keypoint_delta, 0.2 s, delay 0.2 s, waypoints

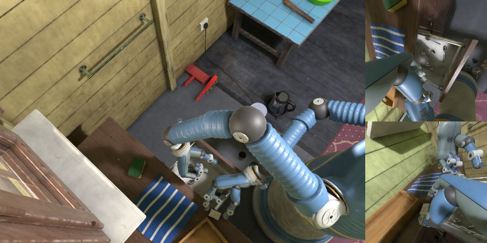R 100 1438 128, -33 52 -78, -92 0 39, 43, tips 27 27 198, 27 122 200, 11 70 120, -18 65 106. L 64 1395 332, 84 53 -11, 52 -74 42, 29, tips 26 -36 198, 27 -113 200, 11 -70 120, -19 -65 107. Camera 2270, -4 93 38, 100 4 0

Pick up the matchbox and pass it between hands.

R498511495494501502503501499t500500500i500501500m500501500r500500499 L500499500498505499502498503t500500500i500501500m500500500r500500499
